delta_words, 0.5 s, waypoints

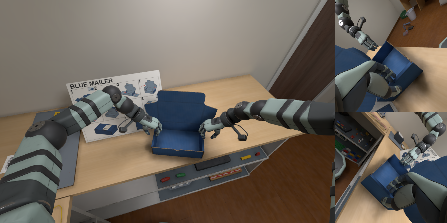R 180 593 373, 0 100 0, -99 0 14, 22, tips 13 22 104, 17 57 106, 3 57 105, -11 57 102. L -72 613 401, 1 100 0, -100 1 8, 21, tips 12 -21 105, 18 -57 106, 4 -53 102, -11 -57 102. Base. Head 6 49. Camera 1512, 0 75 66, 100 0 0

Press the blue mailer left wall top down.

R away 1 tipaway 0 close 1t500500500i500500500m500501500r500500500 L left 4 down 12 near 1 tipnear 1 tipleft 1 open 8t500500500m498484507r500500500 B500500500
